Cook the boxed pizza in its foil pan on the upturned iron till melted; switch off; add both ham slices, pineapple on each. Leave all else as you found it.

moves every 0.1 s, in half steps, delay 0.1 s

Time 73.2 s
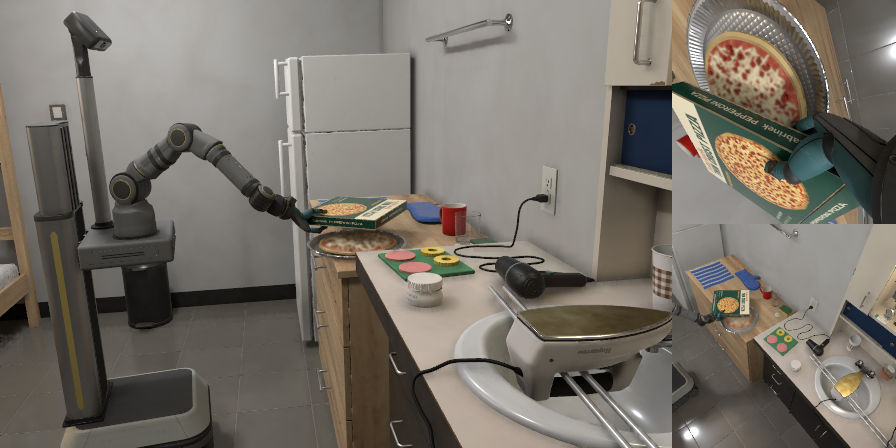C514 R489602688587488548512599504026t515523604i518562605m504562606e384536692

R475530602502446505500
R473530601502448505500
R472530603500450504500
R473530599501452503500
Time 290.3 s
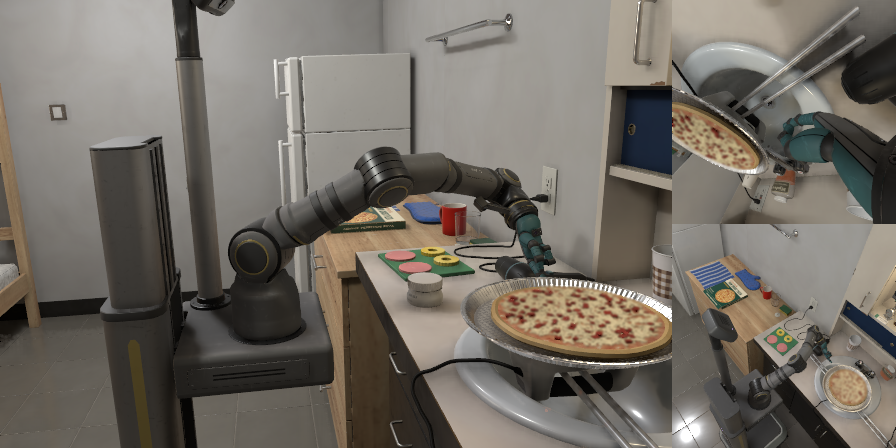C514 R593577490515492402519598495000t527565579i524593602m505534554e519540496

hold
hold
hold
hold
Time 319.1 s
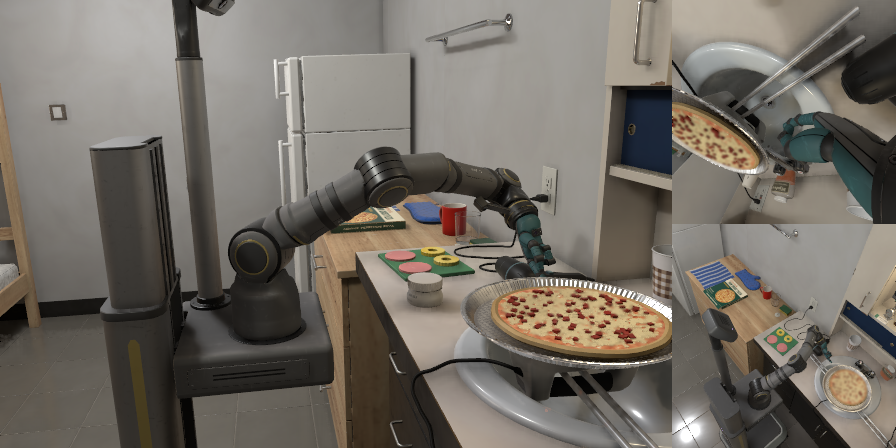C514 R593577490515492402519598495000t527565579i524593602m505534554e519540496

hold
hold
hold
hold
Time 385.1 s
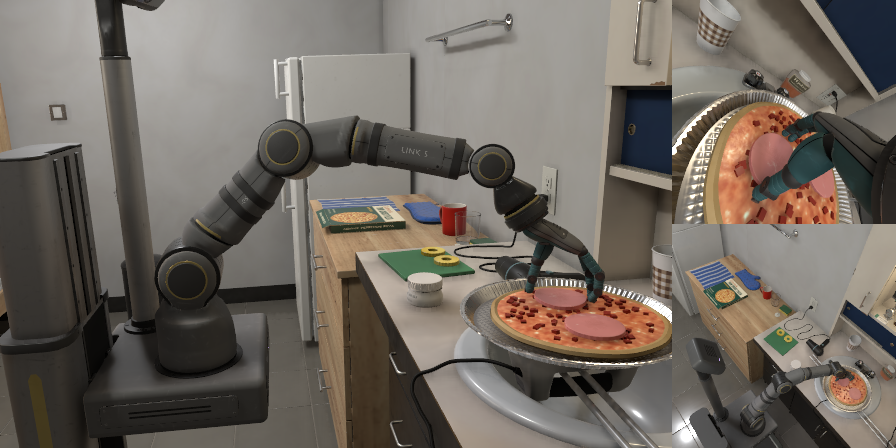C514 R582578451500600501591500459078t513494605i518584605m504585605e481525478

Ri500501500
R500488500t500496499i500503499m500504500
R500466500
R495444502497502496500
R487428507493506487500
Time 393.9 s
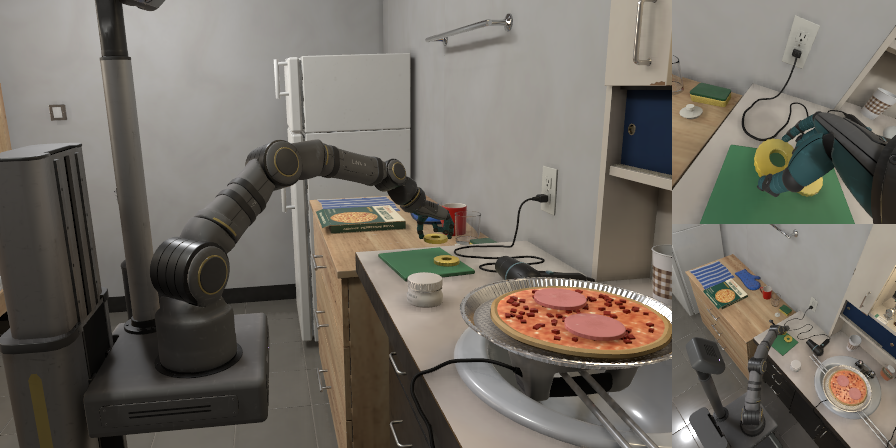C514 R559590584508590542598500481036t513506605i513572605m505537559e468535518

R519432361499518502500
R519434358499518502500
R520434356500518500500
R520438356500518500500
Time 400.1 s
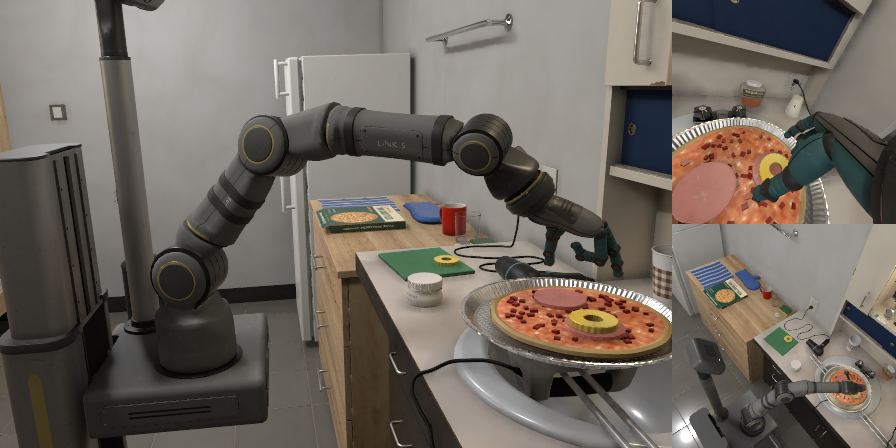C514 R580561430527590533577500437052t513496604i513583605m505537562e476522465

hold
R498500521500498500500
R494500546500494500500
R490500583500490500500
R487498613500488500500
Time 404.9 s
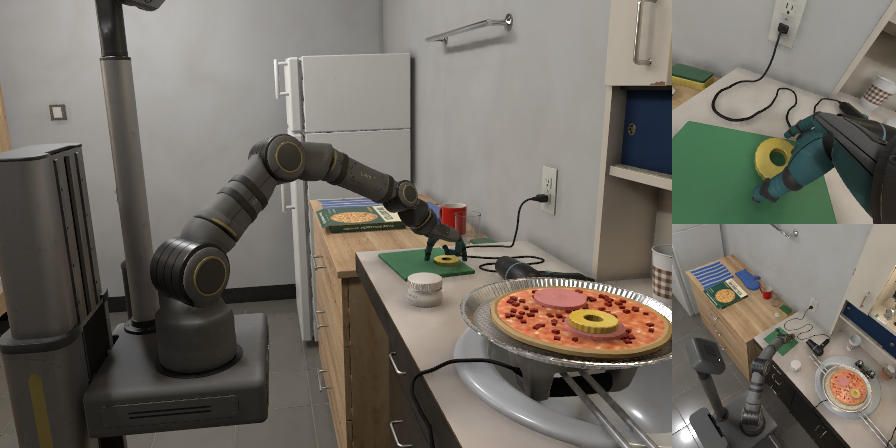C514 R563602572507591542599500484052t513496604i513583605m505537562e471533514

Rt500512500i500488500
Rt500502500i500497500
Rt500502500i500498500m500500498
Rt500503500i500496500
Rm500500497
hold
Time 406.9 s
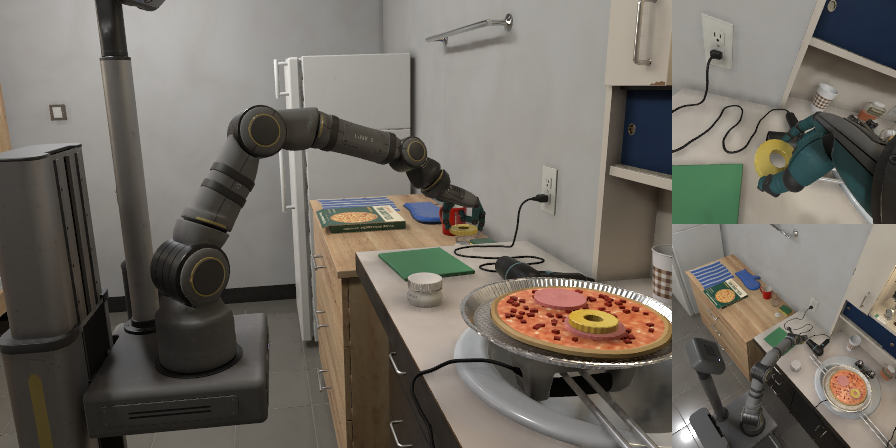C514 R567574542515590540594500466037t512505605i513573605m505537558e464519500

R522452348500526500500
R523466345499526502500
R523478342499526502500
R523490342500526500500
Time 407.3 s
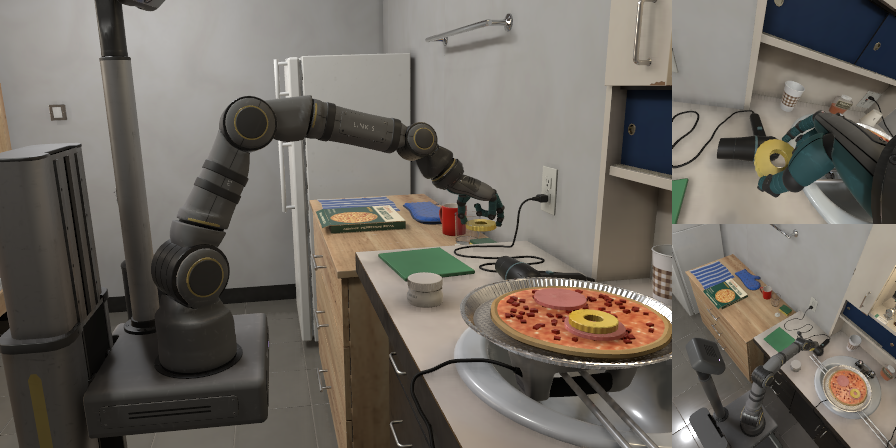C514 R570567520520590538589500454037t512505605i513573605m505537558e462515493

R524496340500526500500
R524502340500528500500
R523502342500528500500
R523504342500528500500
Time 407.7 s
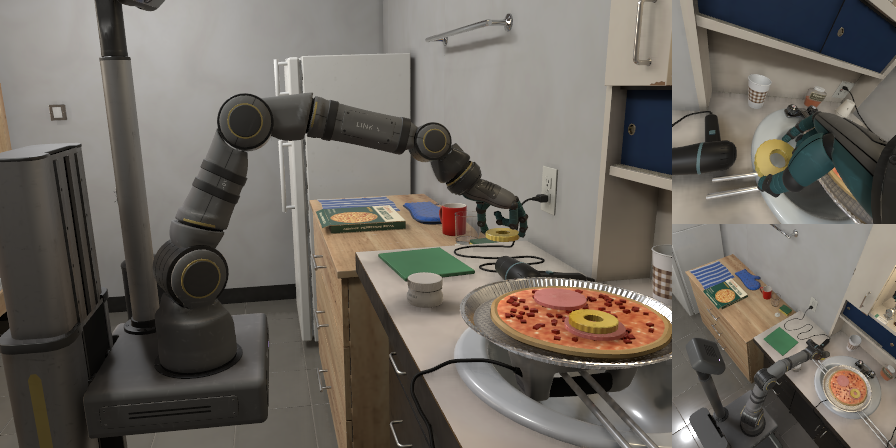C514 R574567496525590535582500442037t512505605i513573605m505537558e462514487

R523504342500526500500
R523504342500526500500
R523504345500526500500
R519504361500524500500
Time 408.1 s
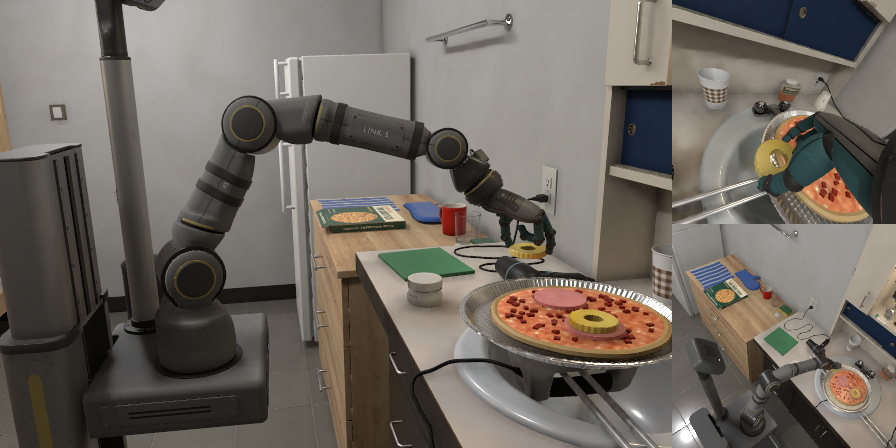C514 R578567472529590532573500432037t512505605i513573605m505537558e466515483

R518502385500520500500
R512502422
hold
hold
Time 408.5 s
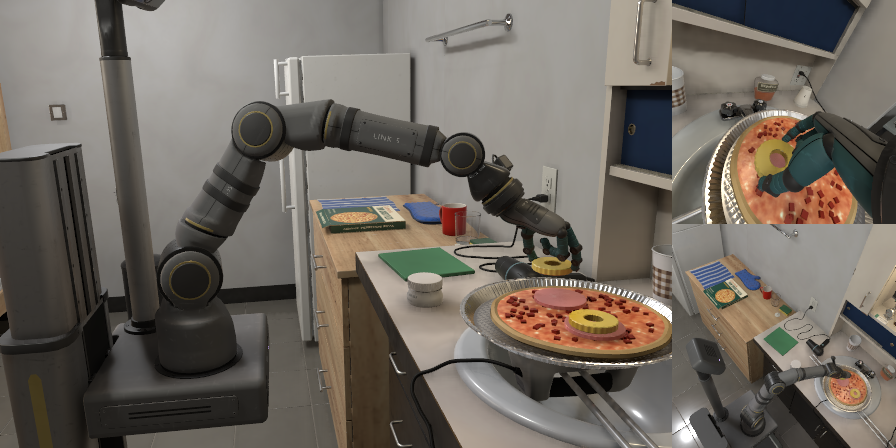C514 R580568455532590529566501425037t512505605i513573605m505537558e471517479

hold
hold
hold
R500516487
R501534476
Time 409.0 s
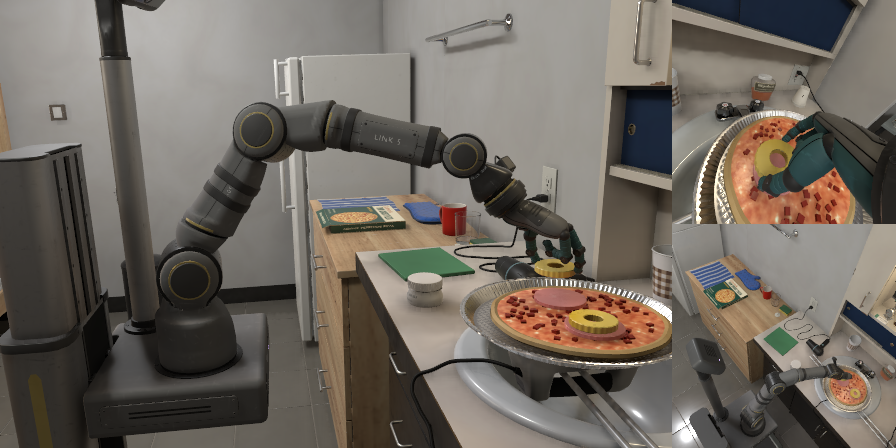C514 R581568454532590528565501424037t512505605i513573605m505537558e471518479

R502550474
R504554480
R501542489
hold
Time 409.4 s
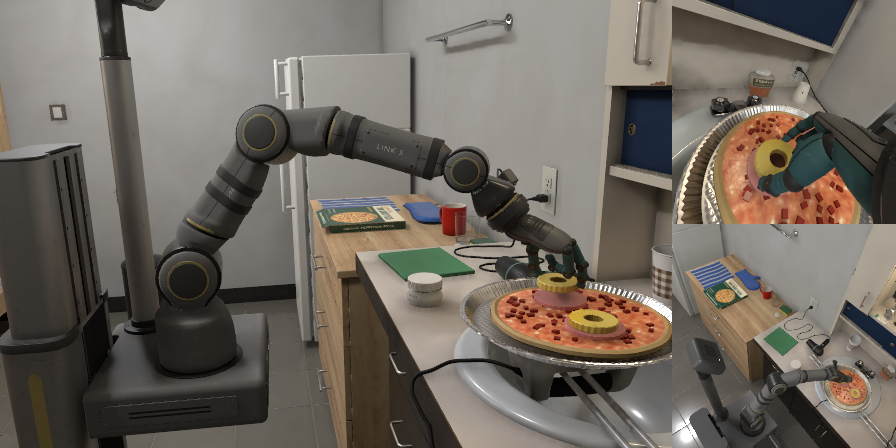C514 R581574451532590528565501424037t512505605i513573605m505537558e473519478

hold
hold
hold
hold
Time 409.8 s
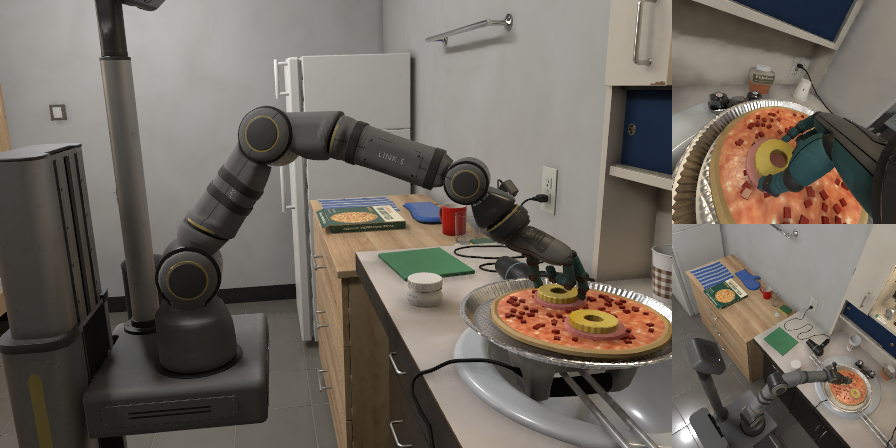C514 R581577450532590528565500424037t512505605i513573605m505537558e473519477

Rt501501500i500498500
Rt499500500i500499500
Rt500499500i500501500
Rt500498500i500502500
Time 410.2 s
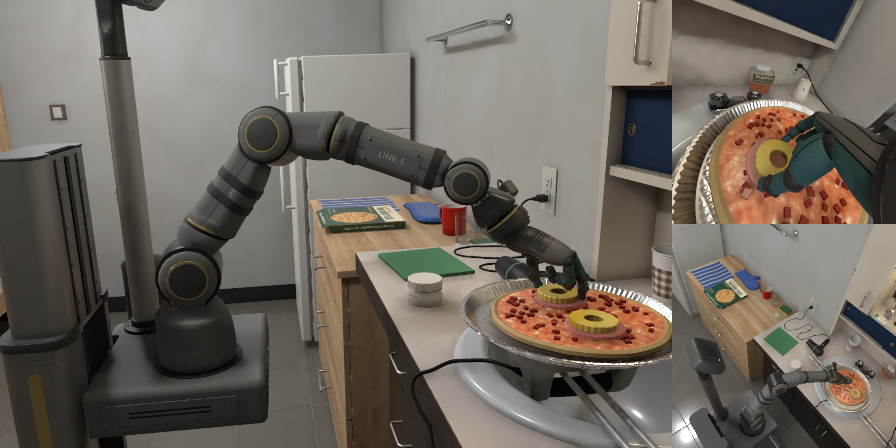C514 R581577450532590528565500424038t512505604i513573605m505537558e473519477

Rt500498500i500503500
Rt500497500i500503500
Rt500493500i500508500m500500502
Rt500494500i500506500m500500503
Rm500500503
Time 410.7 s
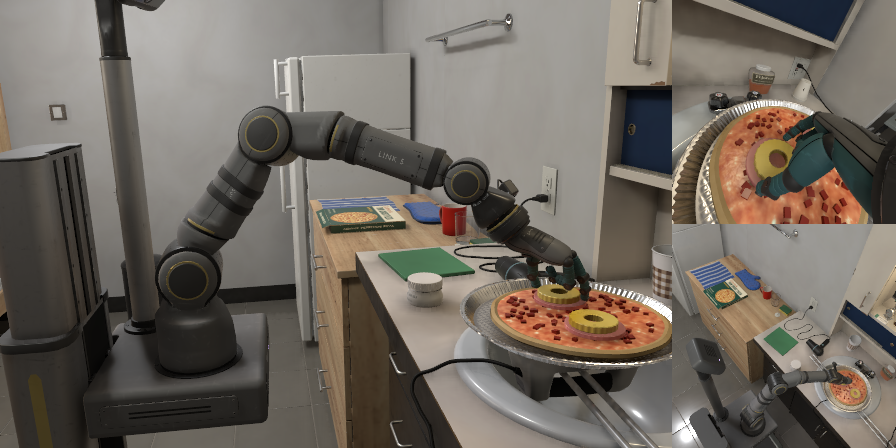C514 R581577450532590528565500424046t512499605i512580605m505537559e473519477

Rm500500502
R501486498t500495500i500505500
R499462497498500499500t500493499i500508499m500500501
R488438493492494498500
R470428484482486495500
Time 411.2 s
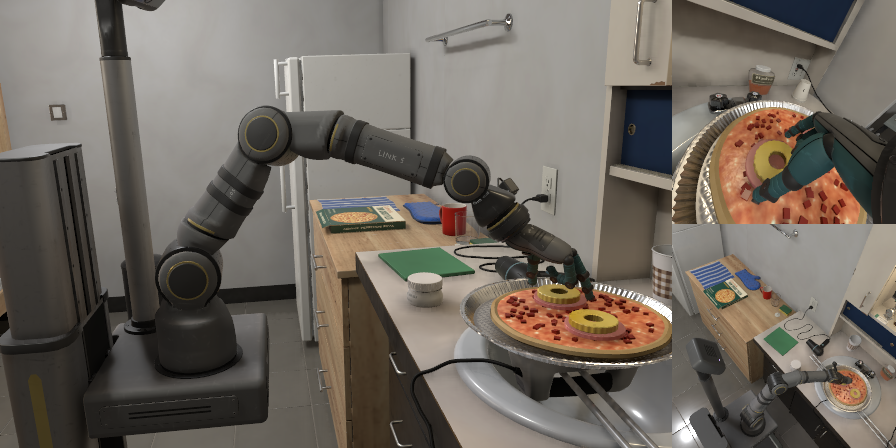C514 R581575450532590528565500424056t512493604i512586605m505536562e473519477

R451428476472478494500
R437438469465472493500
R432444466462468491500
R428450464459466492500
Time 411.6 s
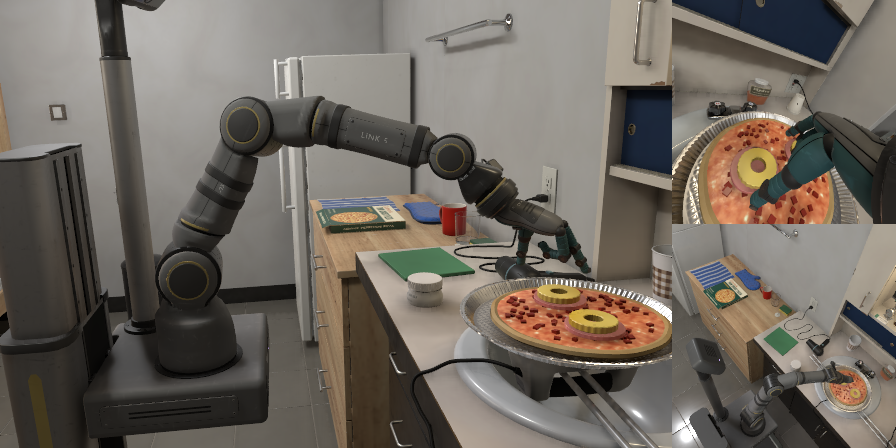C514 R575565447533592521572490431059t512490603i513588604m505536562e465514476

R427452463459466492500
R427452463459466492500
R427452463460466490500
R427454463460466490500
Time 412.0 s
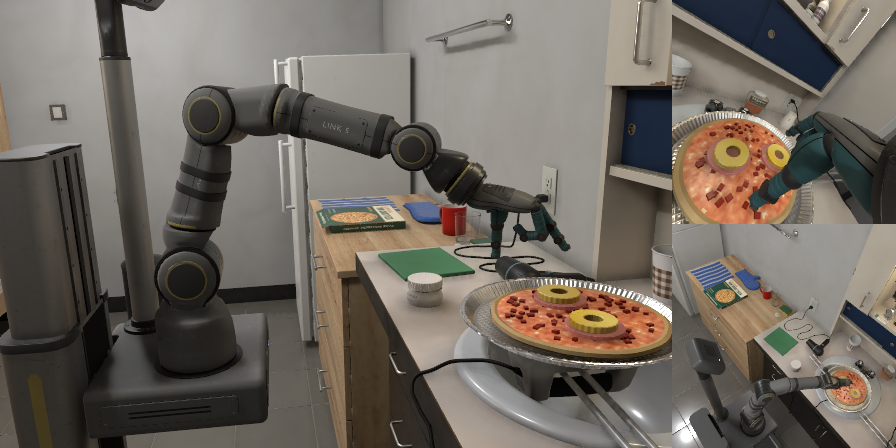C514 R564557441535594507582473449059t512490603i513587604m505536562e452509474

R432458466462468491500
R441462471465472493500
R456472477473478495500
hold
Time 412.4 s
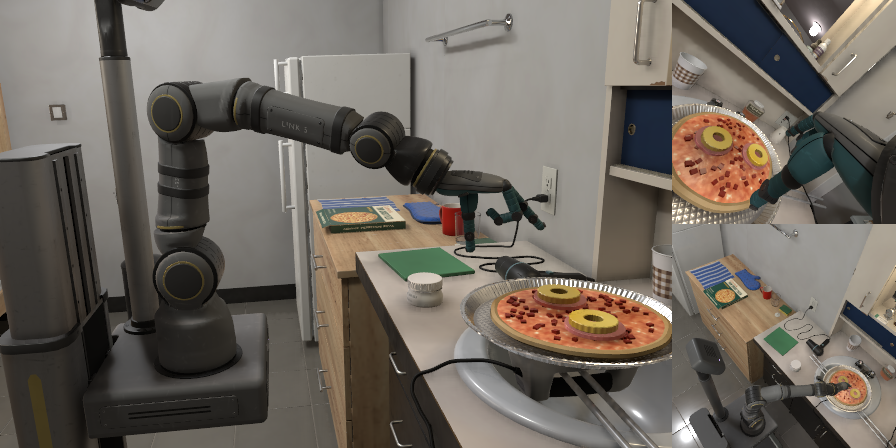C514 R554551436540592494587461470059t512490603i513587604m505536562e440508472

hold
hold
hold
hold
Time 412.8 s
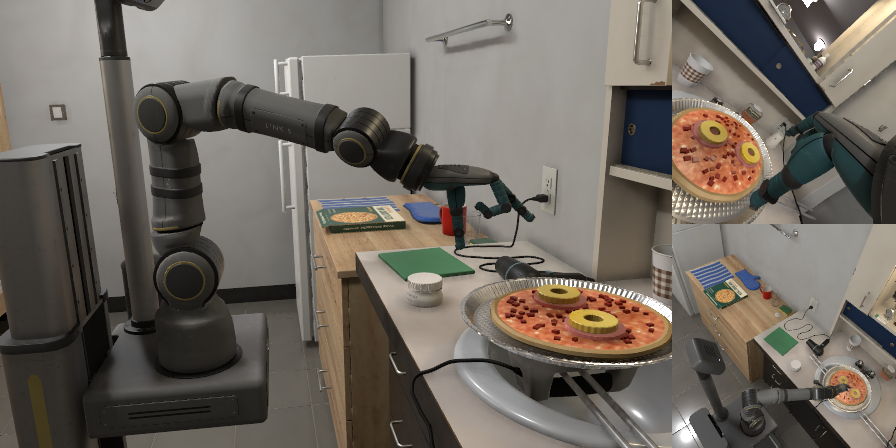C514 R551549434541591490588458478059t512490603i513587604m505536562e436508472

hold
hold
hold
hold
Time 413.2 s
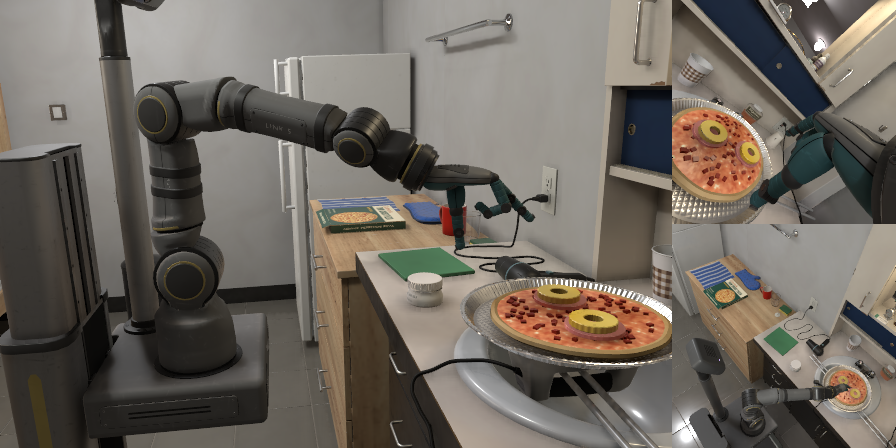C514 R551548434541591490588458478059t512490603i513587604m505536562e436508472

hold
hold
hold
hold
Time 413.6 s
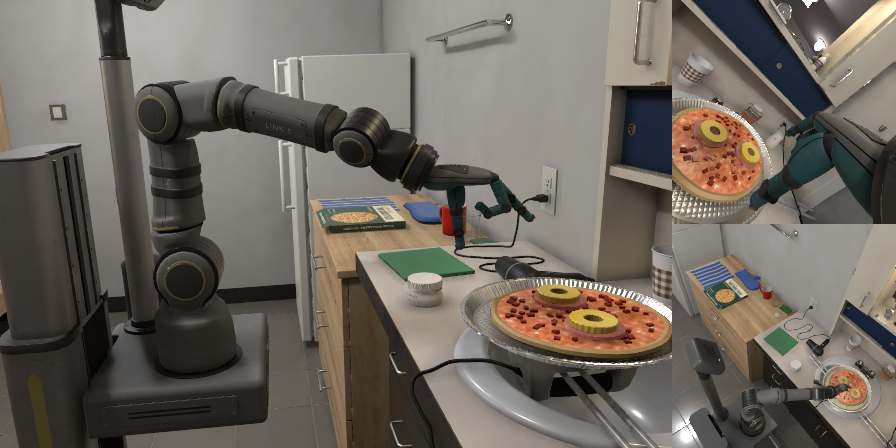C514 R551549434541591490588458478059t512490603i513587604m505536562e436508472

done
